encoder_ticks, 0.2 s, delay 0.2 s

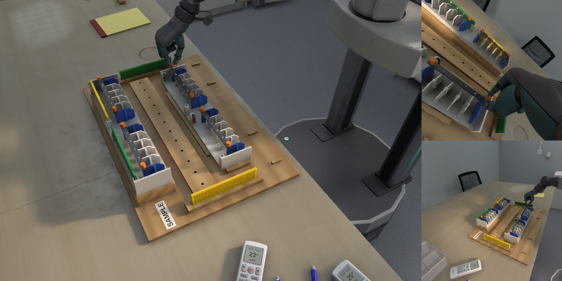R joints 28 83 46 21 -52 -36, 620 -227 102, -1 1 -100, 100 0 -1, 0, tips 15 38 122, 16 61 122, 7 33 76, -8 29 69, -17 31 61. Torso joints 621. Base. Camera 948 701 774, -30 -62 -73, -89 45 -1
2364,2988,46,2286,1460,1635,0,15,38,122,16,61,122,7,33,76,-8,29,69,-17,31,61,621,0,0,2048

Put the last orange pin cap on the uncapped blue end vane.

2363,2977,48,2289,1470,1632,0,15,45,120,17,57,121,7,33,76,-8,29,68,-17,31,61,621,0,0,2048
